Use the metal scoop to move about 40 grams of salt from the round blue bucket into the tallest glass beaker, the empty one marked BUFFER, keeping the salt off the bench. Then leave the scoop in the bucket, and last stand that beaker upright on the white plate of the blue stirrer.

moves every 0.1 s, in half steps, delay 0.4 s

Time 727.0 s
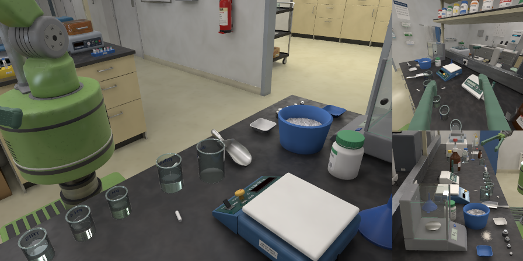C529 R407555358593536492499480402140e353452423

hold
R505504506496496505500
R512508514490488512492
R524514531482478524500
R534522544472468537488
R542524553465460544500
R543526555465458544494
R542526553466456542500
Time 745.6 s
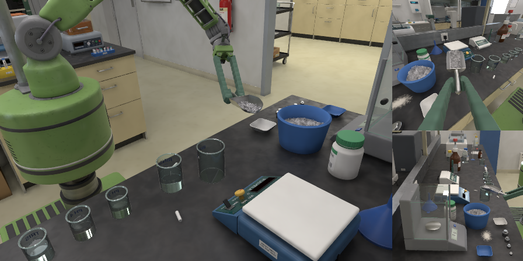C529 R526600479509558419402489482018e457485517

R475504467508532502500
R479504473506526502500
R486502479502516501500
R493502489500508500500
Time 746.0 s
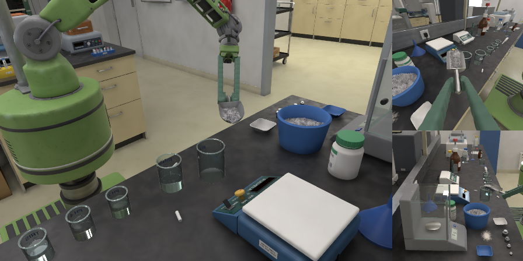C529 R520601474488563423401488506018e461487512

R499500497
hold
hold
hold
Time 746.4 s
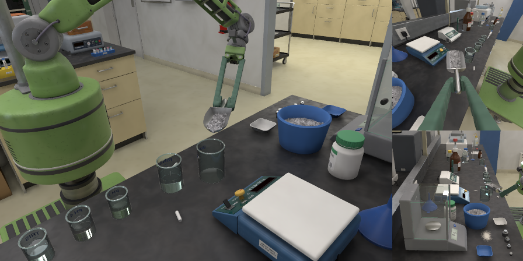C529 R516602468473567431404486524018e464489505

hold
R498494499504500499500
R499486497513500498500
R497476495523500495500
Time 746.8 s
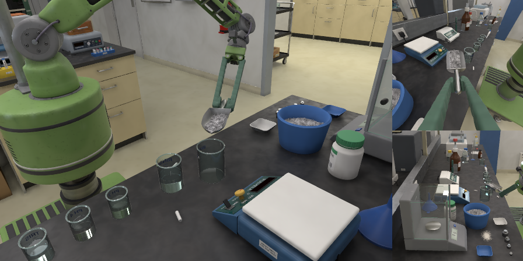C529 R516602468472567431404486526018e464489504

R497470491530500492500
R495466488533502494500
R495466484535502494500
R495468482533500494500
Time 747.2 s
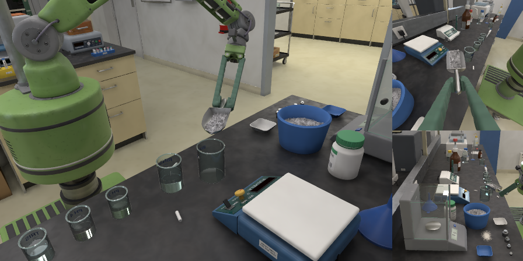C529 R516601468473570434404486525018e463486502

R493468481531500493500
R494470479527500494500
R496472478525500495500
R496472480523500495500
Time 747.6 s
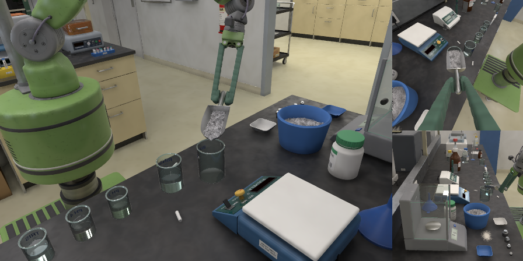C529 R515594465478586454403486521018e454470491

R493474481520500496500
R496476480520500496500
R496478480520500498500
R494478479518500497500
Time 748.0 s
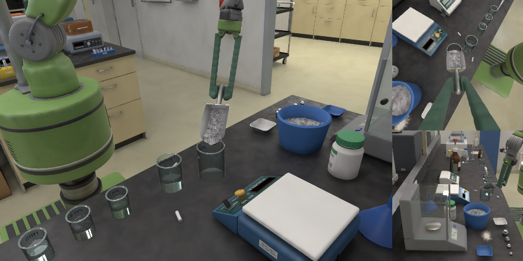C529 R514588461483596476402487518018e445459480

R495478477518500495500
R493476475523502495500
R492476470525502495500
R492474466525500495500
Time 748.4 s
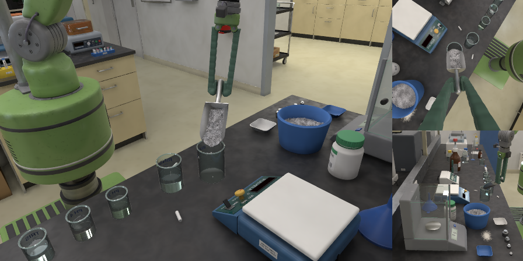C529 R512583456487599492402488516018e439455472

R492472464527500494500
R491474462530500492500
R490478459530500492500
R490480457529500494500
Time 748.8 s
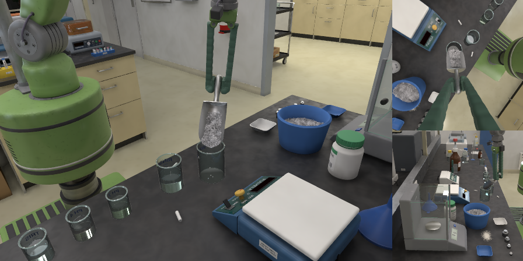C529 R511578451491599510402490515018e434453464

R489480455530500492500
R490484453531500493500
R488486452533500494500
R488490452533500494500
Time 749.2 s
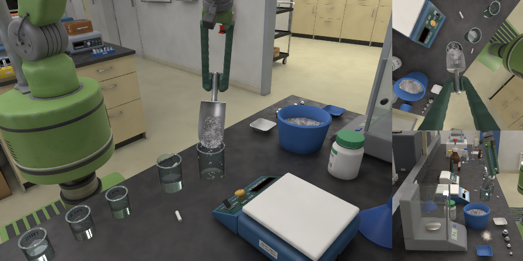C529 R509572442497595533401493513018e432454453

R488494450532500491500
R488498450532500491500
R490502453530500492500
R490504463523500495500
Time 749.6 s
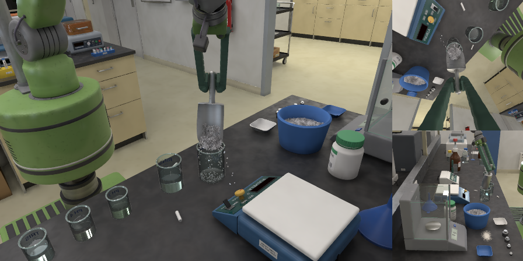C529 R506568432502584555401496511018e432460438

R493502477516500497500
R497500491
R499502497503500499500
hold
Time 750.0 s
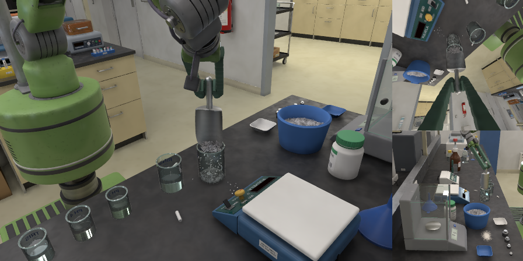C529 R504567421507567574401500510018e434473422

hold
R500498500
hold
hold
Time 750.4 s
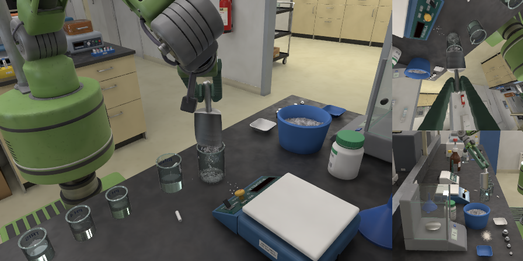C529 R503568418509561578401501510018e434478417

hold
hold
hold
hold
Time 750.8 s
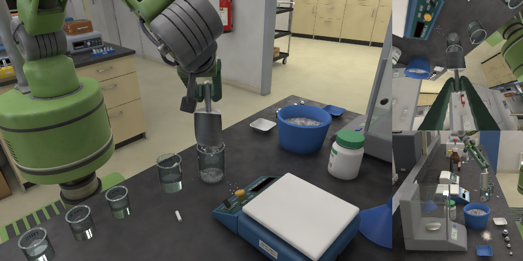C529 R503568418509561578401501510018e434478417

R503496509496500501500
R505492523486500504500
R507486538475500507500
R510482549468500509500
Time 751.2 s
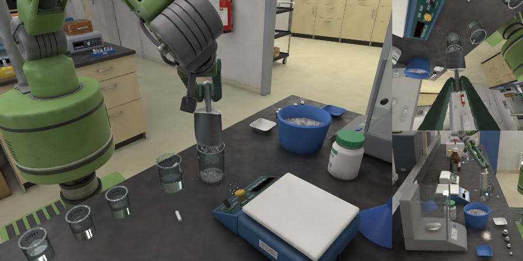C529 R503568418509561578401501510018e434478417

R512484554464500508500
R512488554463500510500
R512492554463500510500
R513496552464500508500
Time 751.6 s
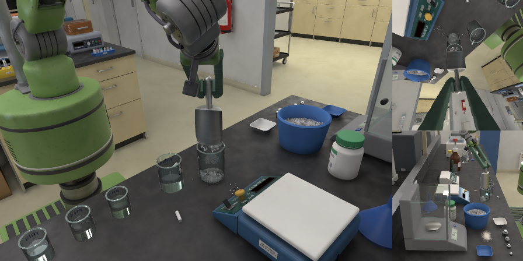C529 R504566423507569572401499511018e433471424

R511500552464500508500
R514504550466498508500
R517506552471492506500
R524508551476486503500
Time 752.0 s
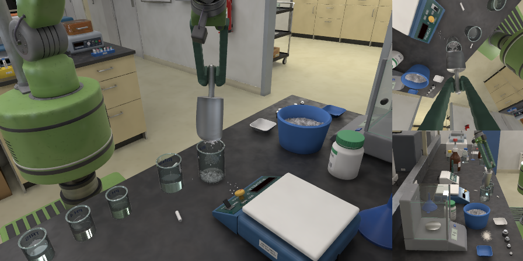C529 R507564435502587550401495511018e430457443

R530506551484478497500
R536506553489470495500
R539506550494466494500
R539506548494464492500
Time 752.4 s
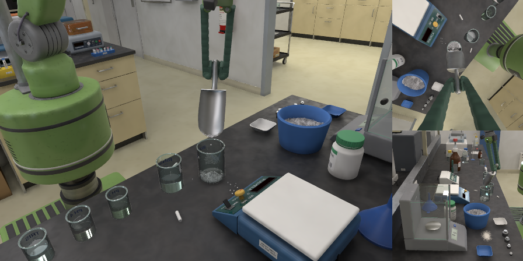C529 R510565446495597525401492510018e430451458

R539506544494464492500
R537506543494464492500
R540508540496464492500
R541508536495464494500
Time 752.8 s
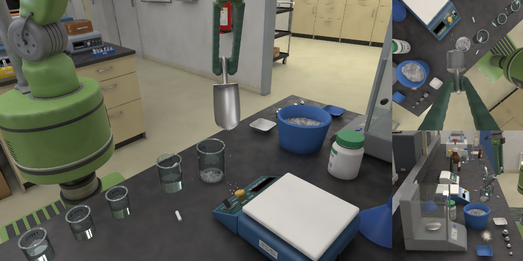C529 R518566458494599514401495490018e434452466

R542508532494464494500
R542508532494464492500
R542508528494462492500
R543508524494464492500
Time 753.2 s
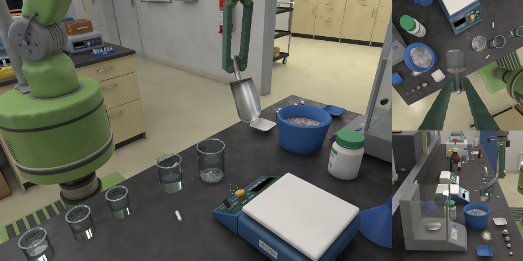C529 R527568467496600508407499462018e439455472

R546510521494464492500
R547512519494464492500
R546518512495470494500
R545526504497476495500
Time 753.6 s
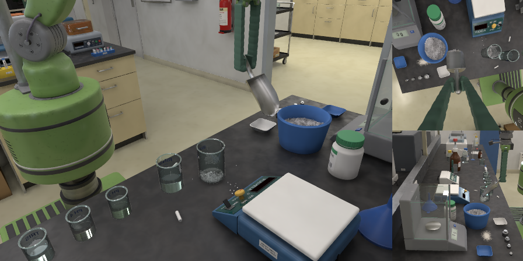C529 R536570474499600502422500438018e445460476

R544538493499484497500
R540548485500492500500
R534556484
R528558484499500496500
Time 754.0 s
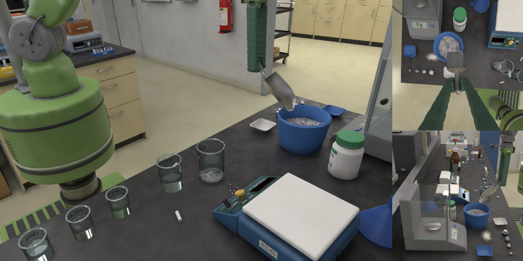C529 R546573478503600498441500419018e451465479

R521552488496500492500
R513548492495500490500
R509548497492500487500
R506546495490500484500
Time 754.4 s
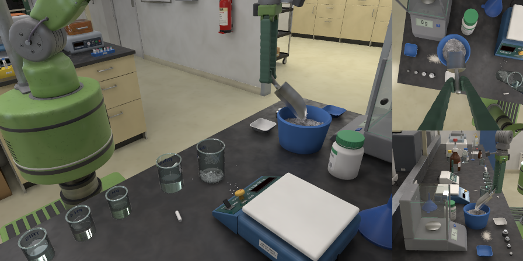C529 R555583475503600498448500415018e459476478

R503540499490500484500
R498536499490500484500
R497528501493500487500
R497520503495500494500
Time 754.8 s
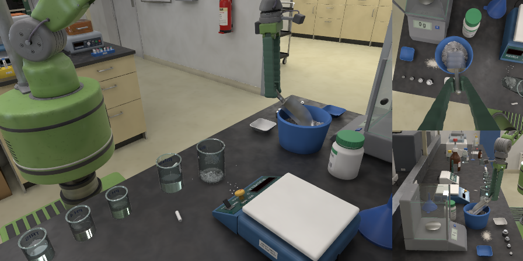C529 R559595473509599494448500415018e461478479

R498510499498500499500
R498506499500500500528
hold
hold
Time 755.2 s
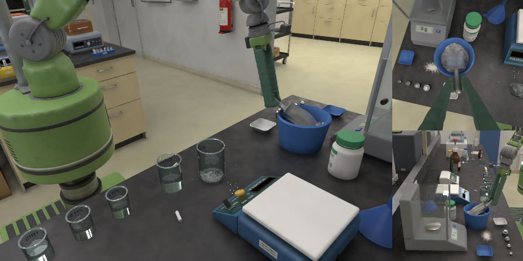C529 R559603473522597487448501415018e458474481

hold
hold
hold
hold
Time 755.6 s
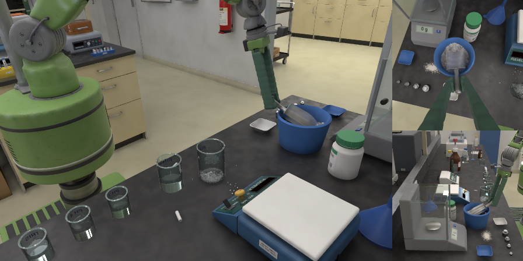C529 R559604473523596486448500414018e458473482

hold
hold
hold
hold
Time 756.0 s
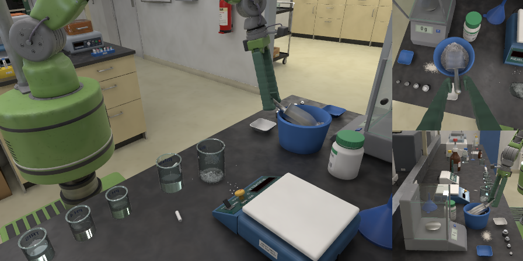C529 R559604473523596486448500415043e458474482

hold
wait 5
R497484501
R495466503
R491444501500502500500
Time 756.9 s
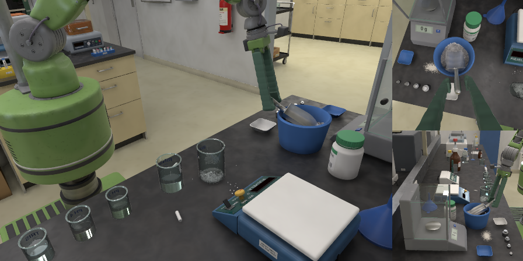C529 R559604473523596486448500415046e458474482

R486436498499506502507
R479446487499514502500
R470466476497524501515
R461484465498532499500
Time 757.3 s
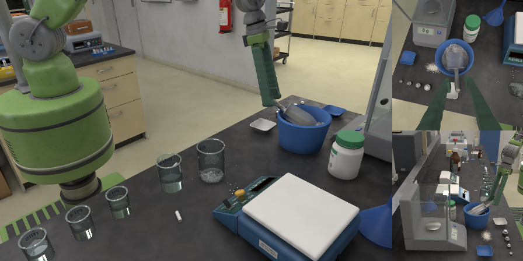C529 R558599473523596486448500415046e456472482

R458494460498536499523
R456498455497538501500
R457498455497538501520
R457498457496538501500
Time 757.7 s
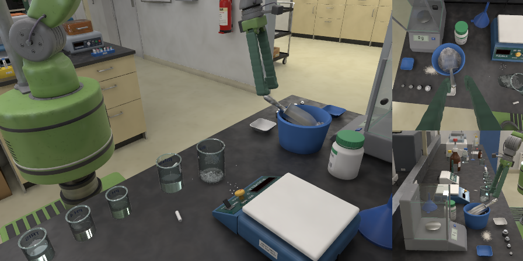C529 R552588470521596483437500423048e450465482

R455498457496538501510
R455498457497538501500
R455500457497538501511
R455502457496538501500
